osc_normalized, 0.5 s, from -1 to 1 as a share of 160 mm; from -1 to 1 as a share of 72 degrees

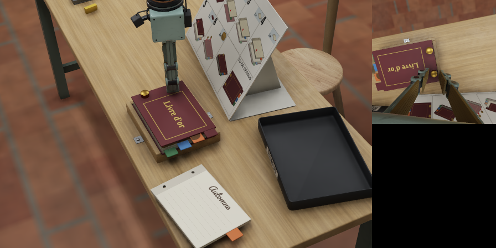R 793 -463 87, 0 0 -100, -32 -95 0, 36. Camera 1245 753 1130, -27 -68 -68, -91 41 -5

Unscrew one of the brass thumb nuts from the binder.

[0.000, 0.000, 0.000, 0.000, 0.000, 0.000, 0.90]
